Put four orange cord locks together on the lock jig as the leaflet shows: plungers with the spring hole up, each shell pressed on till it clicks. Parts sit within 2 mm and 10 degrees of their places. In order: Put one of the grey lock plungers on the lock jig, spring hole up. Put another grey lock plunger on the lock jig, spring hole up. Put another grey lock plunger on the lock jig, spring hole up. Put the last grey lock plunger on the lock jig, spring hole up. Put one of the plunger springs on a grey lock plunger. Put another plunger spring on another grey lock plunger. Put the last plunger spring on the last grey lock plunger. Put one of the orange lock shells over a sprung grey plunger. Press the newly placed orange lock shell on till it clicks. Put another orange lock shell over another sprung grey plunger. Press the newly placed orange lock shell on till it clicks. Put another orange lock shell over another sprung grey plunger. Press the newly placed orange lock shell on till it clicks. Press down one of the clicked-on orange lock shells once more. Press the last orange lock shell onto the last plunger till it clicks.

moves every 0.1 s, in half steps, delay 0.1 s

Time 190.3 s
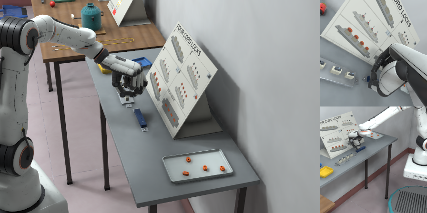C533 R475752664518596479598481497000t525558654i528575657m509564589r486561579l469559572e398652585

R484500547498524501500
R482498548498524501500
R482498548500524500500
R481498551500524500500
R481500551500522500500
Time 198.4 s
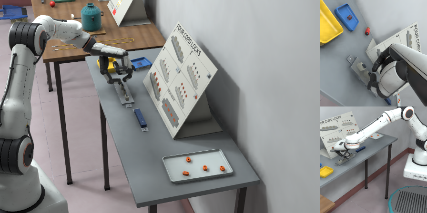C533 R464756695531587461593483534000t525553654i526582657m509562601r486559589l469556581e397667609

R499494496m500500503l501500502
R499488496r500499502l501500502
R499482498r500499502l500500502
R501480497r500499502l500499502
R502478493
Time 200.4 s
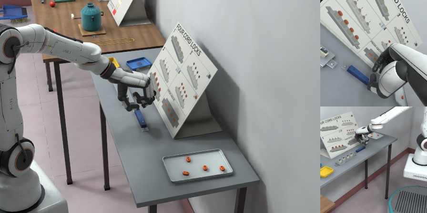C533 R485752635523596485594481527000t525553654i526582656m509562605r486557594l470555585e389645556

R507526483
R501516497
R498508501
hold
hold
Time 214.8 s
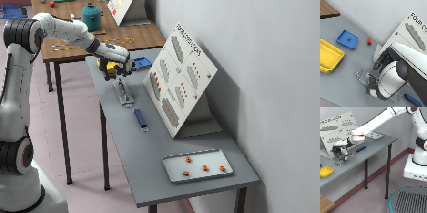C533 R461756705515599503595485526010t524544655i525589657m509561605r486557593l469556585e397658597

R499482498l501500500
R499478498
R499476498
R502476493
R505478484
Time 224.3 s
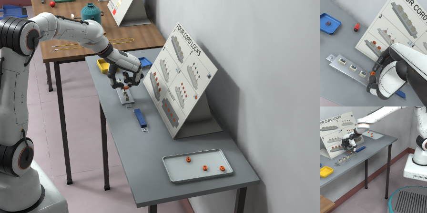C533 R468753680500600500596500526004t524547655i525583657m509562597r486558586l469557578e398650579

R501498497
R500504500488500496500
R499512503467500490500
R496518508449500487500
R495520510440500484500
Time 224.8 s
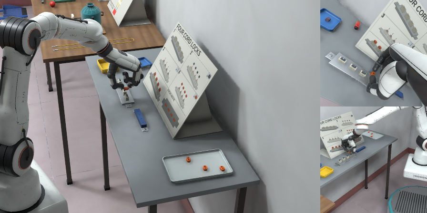C533 R469754680504599485597500526004t524547655i525583657m509562597r486558586l469557578e400654589

R495522510440500484500
R496520508447498486500
R497516503463498489500
R498512501481500494500
R499508498
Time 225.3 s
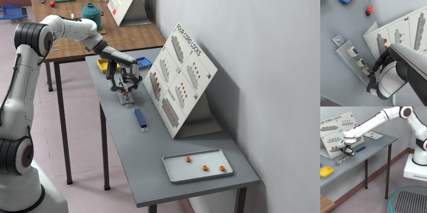C533 R468759680515582445596500526004t524547655i525583657m509562597r486558586l469557578e402668609

R499506498
R499504498
R499504498
R501504496
R501504496
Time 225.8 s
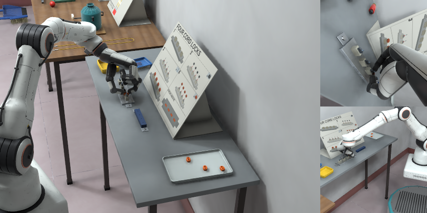C533 R468761680516581443596500526004t524547655i525583657m509562597r486558586l469557578e402669610

R501502496
R501500496503500501500
R500500494507500502500
R500500494509500501500
R500500494507500502500
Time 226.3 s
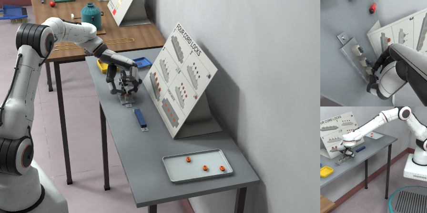C533 R469761679515583446596500527004t524547655i525583657m509562597r486558586l469557578e402667608

hold
hold
R499502496t500502499
R499502496503500501500t500501500i500499500
R499500492520500508500t500499500i500501500
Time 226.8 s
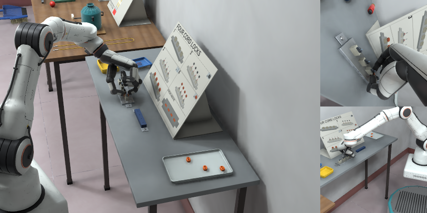C533 R469762679514584448596500526004t524547655i525583657m509562597r486558586l469557578e402666607

R502500487537500517500i500502500
R503498484549502521500t501498500i500502500
R502498487552504523500t500498500
R503496489549504521500i500501500
R503496491544504519500
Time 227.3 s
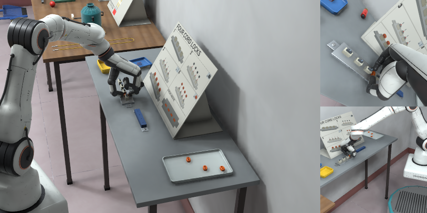C533 R468763679497599485596507526008t524545655i525586657m509562597r486558586l469557578e402654588

R502496493529502511500i500502500m500500502r500500502l500500501
Rt500501500m500500505r500500503l500500502
Rm500500506r500498504l500500502
R499498498m500500503r500499504l500500502
Rm500500503l500500502
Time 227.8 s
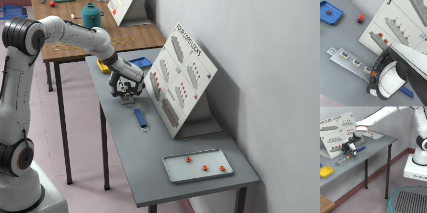C533 R468763679492600497596509526008t524545655i525588657m509561603r486557591l469557581e401652583

Rr500500503l501500502
R499498496m500500502l501500502
hold
R501496496l500499501
Rl500499501
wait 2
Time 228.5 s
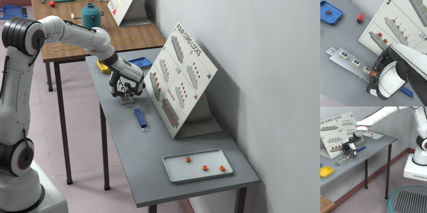C533 R468763679492600498596508526008t524546655i525588657m509561605r486556594l469556584e401652582

R497498499t500505500i500495500
R498498501
Ri500495500
Rt500500499i500499499
R499496498501502502500t501501498i501498498m500501497r499501497l501500498
R500494500t501502498i501497498m500500496r500500496l501501496
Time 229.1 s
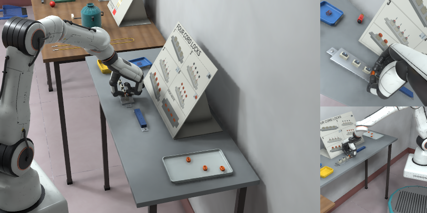C533 R468762679491600498596509526004t524548655i525584657m509562604r486557593l470556584e401652583

R500490500500500500500m500500495r500500496
R498488501m500500496r500501496l500501497
R498482501m500501497l500500498
R498480501r500501498l500500498
R500476500
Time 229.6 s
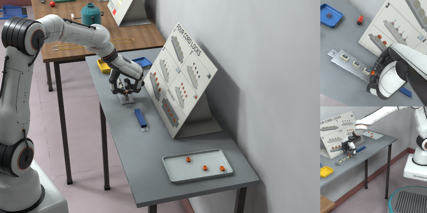C533 R468759680491600498596509526004t524548654i526584656m509563598r486558587l470557579e401652582

R499476498
R501476497500494500500
R501480497500486500500
R501486496502466499500
R498490494501448497500
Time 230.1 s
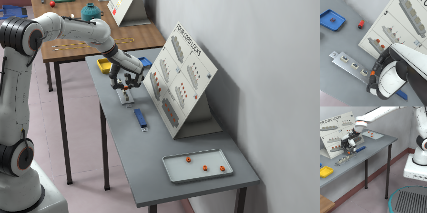C533 R468754680492600496592509538004t524548654i526584656m509563598r486558587l469557578e400650579

R499492492503444497500
R500494494504450499500
R502496493504452501500
R500496494504454501500
R502498493504456499500
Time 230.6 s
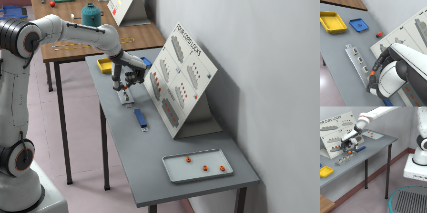C533 R468753679496600495564506577004t524548654i526584656m509563598r486558587l469557578e400649573

R502498493504458499500
R500498494504458501500
R500498494505458503500
R502500493505456503500
R502500493504456501500
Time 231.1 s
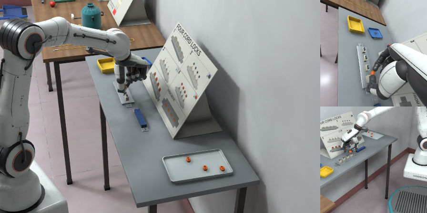C533 R469753677500600496528504596004t524548654i526584656m509563598r486558587l469557578e403649573

R500498494504454501500
R500498494505448503500
R501500491503442503500
R503500491503452503500
R502500493503468503500
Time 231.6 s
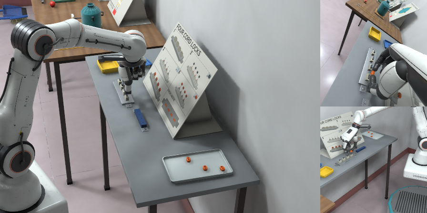C533 R470753676502600499482501598004t524548654i526584656m509563598r486558587l469557578e411652577

R499500496501482504500
hold
hold
hold
hold
R499502498494502500500
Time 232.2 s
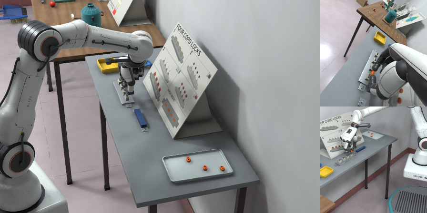C533 R469753676500600500474500597004t524548654i526584656m509563598r486558587l469557578e413654578

R502506499485504499500
R503508501482506497500
R501506502489504497500
R498504501
R499504496
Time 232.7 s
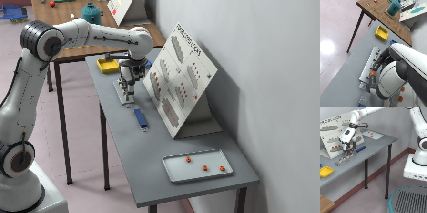C533 R470756676501599489477511597004t524548654i526584656m509563598r486558587l469557578e414655581

R499502496
R499500498
R499500498
R499500498
hold
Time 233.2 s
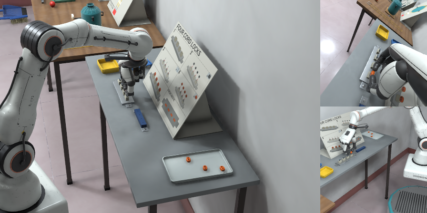C533 R470756676501599489477511597004t524548654i526584656m509563598r486558587l469557578e414655581

R501500497
hold
R499500498
hold
R499502496
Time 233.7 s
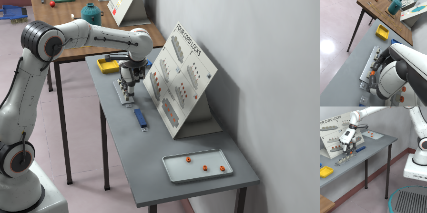C533 R470757676501599489477511597004t524548654i526584656m509563598r486558587l469557578e415655582

hold
R499498498
hold
hold
hold
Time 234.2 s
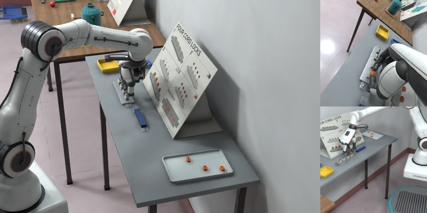C533 R470757676501599489477510597004t524548654i526584656m509563598r486558587l469557578e415655582

hold
hold
hold
Ri500499500m500500499r499501499
Rt500501500r500500499
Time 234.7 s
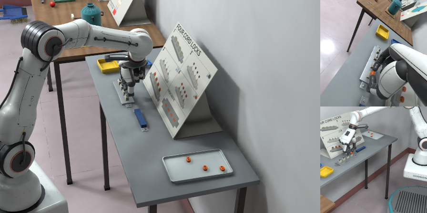C533 R470757676501599489477510597004t524548654i526584656m509563598r486558587l469557578e415655582

Rt500499500i500501500m500500501r500500501
Rm500500501r500500501
Rt500498500i500502500
Rt500499500
hold
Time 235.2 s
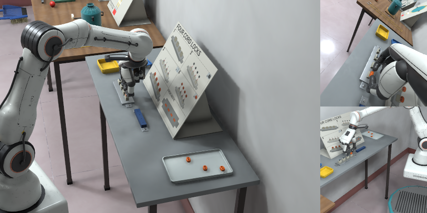C533 R470757676501599489477510597007t524546654i526585656m509563598r486558587l469557578e415655582

R499494498
R499490498
R499486498
R499482498i499501500m500500503r500499502l500500502
R499486498m500499505r500500503l501498503
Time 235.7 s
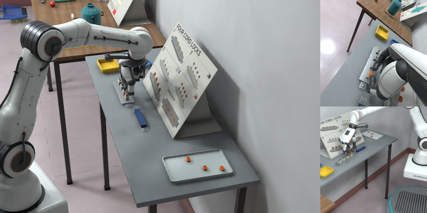C533 R470755676501599489477511597007t524546654i526586656m509562599r486558587l469557579e414655581

Rr500499504l501498504
R499498496m499500503l501499503
Rm499500503r500500503l500500502
Rt500502500i500498500r500500503l500501502
R498498494509496501500t500505500i501495500
R497496491520492504500
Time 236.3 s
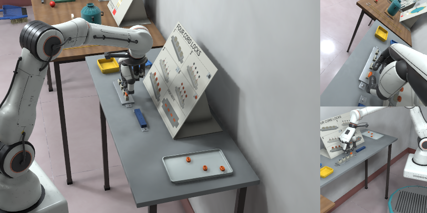C533 R470754676501599490477510597006t524547654i525587657m509561605r486557593l470555584e414654580

R499496490520494502500t500504500i501495500
Ri500496500
R501500497t500502500
R499504498t500499500
R499504496t500501499i500497498m500501497r500501497l501500498
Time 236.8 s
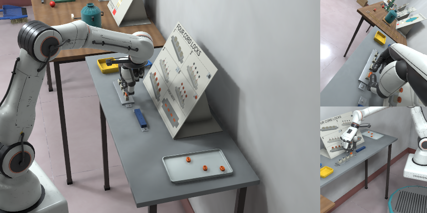C533 R470754675500600500473500596000t524552655i526581657m509561605r486557594l470556584e414654578

R499506496t500499500i500499500m500501501r499500500l501500500
R499506498t500502499i500498499m500500499r500500499l500500499
R499506498m500500498r500500497l500500498
R499504498i501498499m500500496r500500496l500500496
R499504498t500500501i501501501m499500503r500500502l500500502
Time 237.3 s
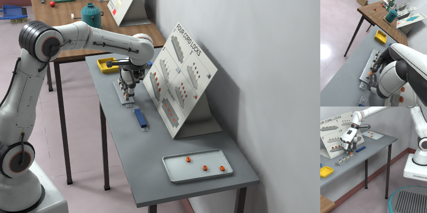C533 R470756675500600500473500596000t524553654i526579656m509562602r486557591l470556582e414654578

R499504496i501500500m499500504r500500503
R499504496t500501501i499502501l500500503
R497504499m501501501r500500501l501500501
R498502501i498502502
R497502503i498502502
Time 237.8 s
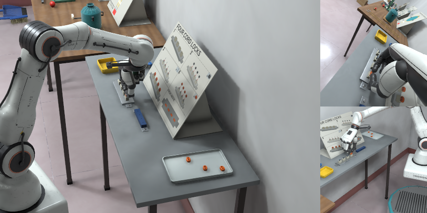C533 R470757675500600500473500596000t524554654i527579655m509562605r486557594l470556584e414654579

R497504503i498502502
Ri499502502
R498504501i499502502
hold
Ri499502502
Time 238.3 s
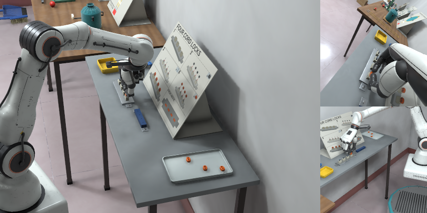C533 R470756676500600500473500596000t524554654i526580657m509562605r486557594l470556585e414654579

Rm499500500
hold
Rt501498501i500503501
R499500496t501491501i499509500
R499496496t501487502i499511499
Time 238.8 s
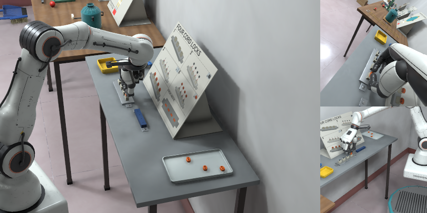C533 R470757676500600500473500596000t524553654i526582658m508562605r486557594l470556585e414654579

R499490498t501488502i500506499
R499484498t500497499i501501499
R499482498t499502499
R499482498i500499500
R499476498i499499500
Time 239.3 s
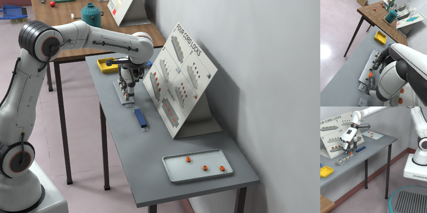C533 R470754676500600500473500596012t525543655i526590657m508562605r486557594l470556585e413654578

R501468496
R505458471
R510450442500502500500
R514456411
R519470388498504501500
